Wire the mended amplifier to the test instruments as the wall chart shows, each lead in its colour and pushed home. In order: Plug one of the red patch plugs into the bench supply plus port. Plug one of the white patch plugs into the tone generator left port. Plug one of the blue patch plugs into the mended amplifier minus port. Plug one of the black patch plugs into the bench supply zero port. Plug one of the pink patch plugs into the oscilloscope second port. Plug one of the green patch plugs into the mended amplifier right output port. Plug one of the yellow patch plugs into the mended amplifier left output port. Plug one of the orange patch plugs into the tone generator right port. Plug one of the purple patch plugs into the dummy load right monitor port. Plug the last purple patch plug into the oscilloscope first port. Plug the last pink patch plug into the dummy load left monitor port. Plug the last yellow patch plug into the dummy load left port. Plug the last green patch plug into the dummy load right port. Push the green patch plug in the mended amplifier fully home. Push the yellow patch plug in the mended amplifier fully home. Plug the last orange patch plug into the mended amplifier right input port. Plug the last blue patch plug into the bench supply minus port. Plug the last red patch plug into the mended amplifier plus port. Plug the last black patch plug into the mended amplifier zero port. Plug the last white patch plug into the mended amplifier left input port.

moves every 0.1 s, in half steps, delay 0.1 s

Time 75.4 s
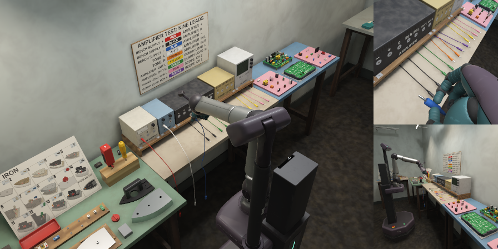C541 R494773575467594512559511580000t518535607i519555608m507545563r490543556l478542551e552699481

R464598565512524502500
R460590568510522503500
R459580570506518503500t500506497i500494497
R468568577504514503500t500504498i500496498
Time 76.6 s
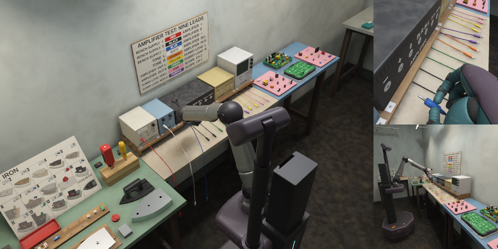C541 R484800601468591526575507566000t518535607i519555608m507545566r490542559l479541553e532709508

R490500513489500491500t501504498i501496497
R478500529479500481500r500500499
R467502541470498474500t500504498m500500499
R465504543466498472500i501496498r499501499l500500499
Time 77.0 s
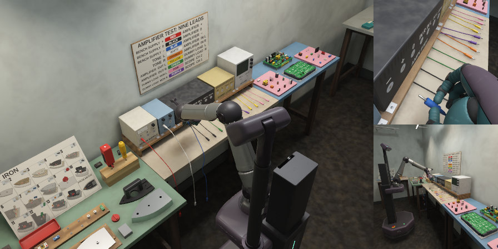C541 R483800603472593522575507566000t518535607i519555608m507545566r490542559l479541553e530711511

R476502529473498479500
R488500516t500505498i501495498
Rt500504498m500500499r500500499l500501499
hold
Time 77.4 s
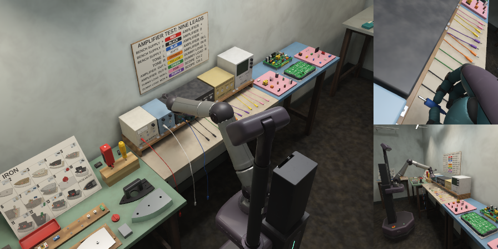C541 R479801608484598508575507565000t518535606i519555608m507545565r490542558l478541552e524720521

hold
Ri500496497
hold
R498500502
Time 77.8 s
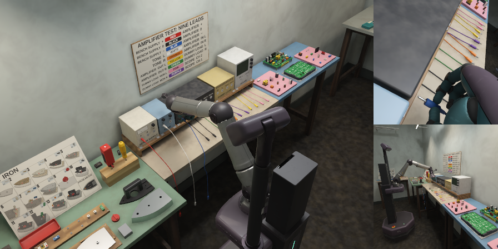C541 R479801608485599507575507566000t518535607i519555608m507545564r490542557l478542552e524720521

R493498509
R488498514
R488498516
R490496513
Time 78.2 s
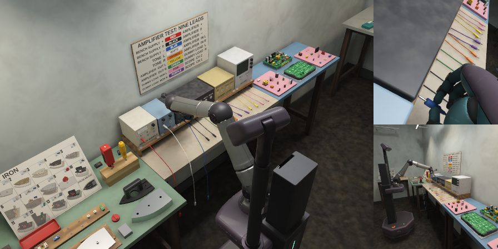C541 R477801609485599507575507565000t518535607i519555608m507545564r490542557l478542552e522722523

R493494511
R495492507
hold
Rt501505498i501495497
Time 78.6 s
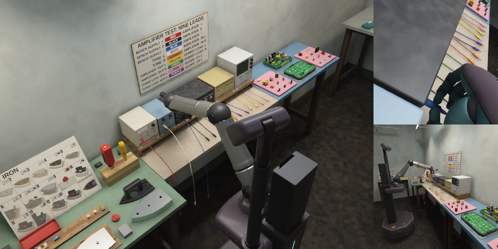C541 R476801611485599507575507566000t517535606i519555608m507545564r490542557l478542552e522723523

Ri501494497
Rt502506497m500500499r500501499
Rt502507497i502493496
Rt502508496i502492495
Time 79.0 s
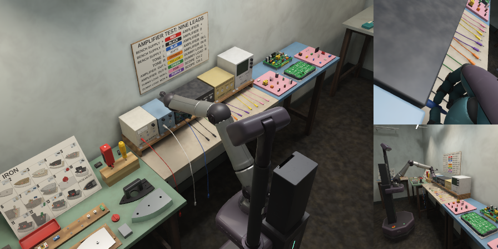C541 R476800611485599507575507566000t517535606i519555608m507545564r490542557l478542551e521723524

R498496502t502513494i502488492
R497494504t503519489i503482487
R491494507t503520488i503481486
R487494508t504520487i504480485
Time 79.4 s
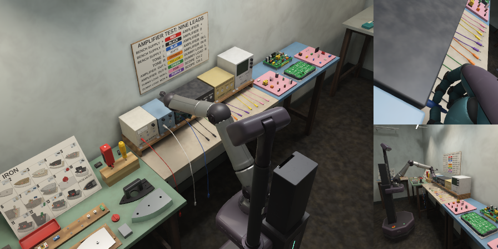C541 R476800611485599507575507565000t517536606i520555608m507545563r490543556l478542551e521723524

R485496510
R485498510
R485496510
R485496512
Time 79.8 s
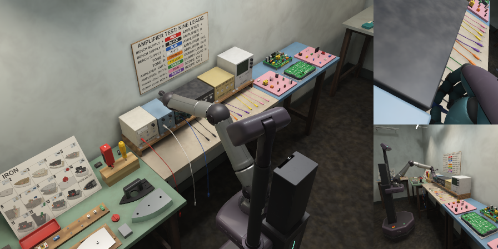C541 R475800612485599507576507565000t516536606i519555609m507545563r490543556l478542551e520725525

hold
R485494508
R485496506
R486496504
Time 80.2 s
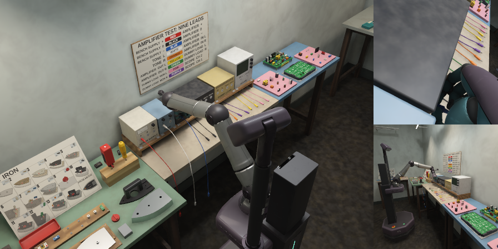C541 R474800613485599507576507565000t515537606i518556609m507545563r490543556l478542551e519726526

R490498503
R493498505
R493498507
hold
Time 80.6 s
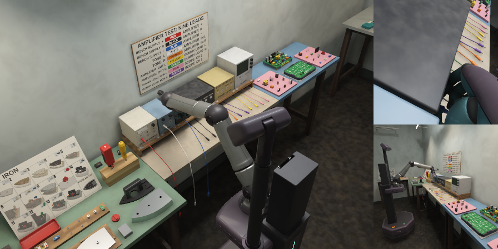C541 R473800614485599507576507565000t515537606i518556609m507545563r490543556l478542551e519726526

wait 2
R493496505
R493494505
R489494506
R487494506
R485494506
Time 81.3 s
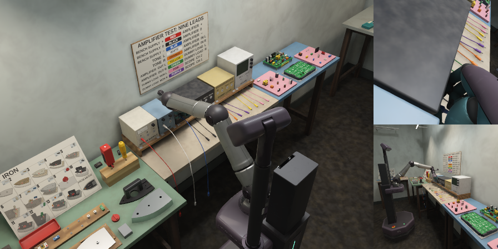C541 R473800614485599507576507565000t515537606i518556609m507545563r490543556l478542551e519727526

R487496506
R489496507
R491496509
hold
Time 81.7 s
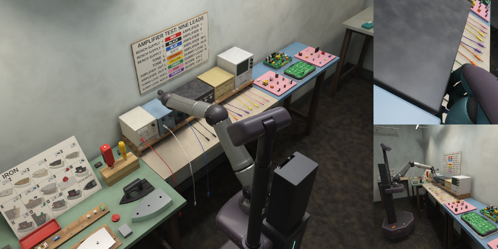C541 R473800614485599507576507565000t515537606i518556609m507545563r490543556l478542551e519727526

hold
R499496504
R502496500
R504496499
Rt504515491i503484489
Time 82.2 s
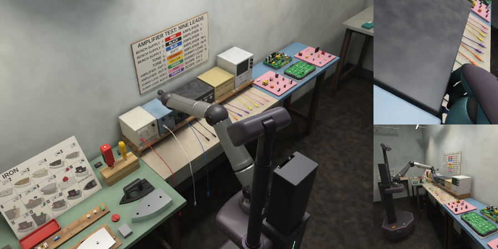C541 R473800614485599507576507565000t515537606i518556609m507545563r490543556l478542551e519726526

Rt501506497i501494497
Rt500499500i500501500
Rt499497500i499503500
Rt500495500i499505500
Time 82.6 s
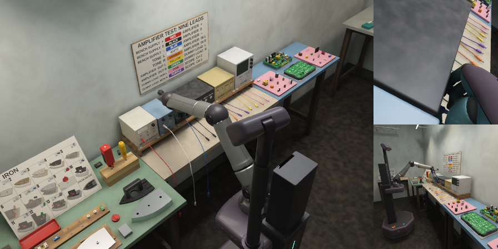C541 R473800614485599507575507565000t515536606i518556609m507545563r490543556l478542551e519726526

Rt502492500i499509499m500499505r500498503l500499501
Rt502496500i499506499m500500506r500499503l501497503
Rt502499500i500502499m500500506r500498506l501498505
R504496498m499500506r500499505
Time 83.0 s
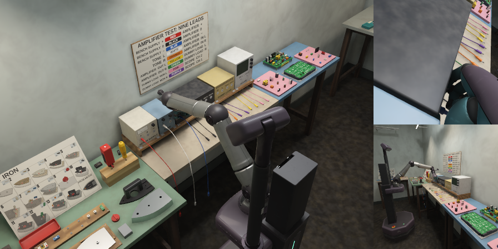C541 R473800614485599507575507566010t516529606i518564608m507544567r490542559l478540553e519726526

R512492486t501501500r500500504l500500502
R523484475r500500502l500500502
R535476461504500503500m500500502r500500502
R542468452507500507500m500500501l500500502
